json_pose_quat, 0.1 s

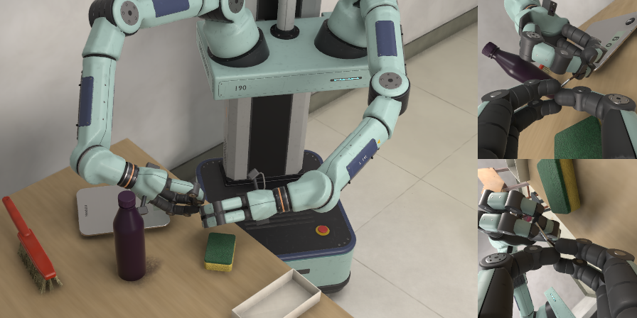R 616 -364 88, 11 86 -49, -49 -38 -78, 0, tips 0 -7 158, 15 6 159, -15 5 159. L 669 -369 92, -7 -97 -23, -68 21 -70, 0, tips 0 8 157, 15 -5 159, -15 -5 159. Camera 1993 -596 1390, -75 18 -64, 20 98 4
{"right": {"position": [0.616, -0.364, 0.088], "rotation": [0.498, -0.827, 0.247, 0.084], "gripper": 0.000, "thumb": [0.000, -0.007, 0.158], "index": [0.015, 0.006, 0.159], "middle": [-0.015, 0.005, 0.159]}, "left": {"position": [0.669, -0.369, 0.092], "rotation": [0.253, 0.266, -0.737, 0.568], "gripper": 0.000, "thumb": [0.000, 0.008, 0.157], "index": [0.015, -0.005, 0.159], "middle": [-0.015, -0.005, 0.159]}}

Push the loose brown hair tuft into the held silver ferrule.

{"right": {"position": [0.617, -0.363, 0.091], "rotation": [0.494, -0.812, 0.290, 0.111], "thumb": [0.000, -0.005, 0.157], "index": [0.015, 0.005, 0.158], "middle": [-0.015, 0.004, 0.158]}, "left": {"thumb": [0.000, 0.004, 0.155], "index": [0.015, -0.002, 0.158], "middle": [-0.015, -0.002, 0.157]}}
